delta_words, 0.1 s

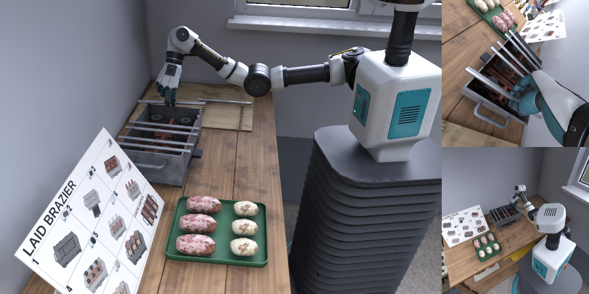R -161 592 1147, -12 99 12, -15 11 -98, 6, tips 14 35 125, 24 56 126, 7 58 125, -10 42 56, -22 42 51. Base. Camera 1561, 2 57 82, 100 -3 0

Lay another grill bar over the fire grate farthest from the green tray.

R left 1 down 6 near 6 tipaway 0 close 6t501513496i499492498m499495498r500500500l500500500 B500500500
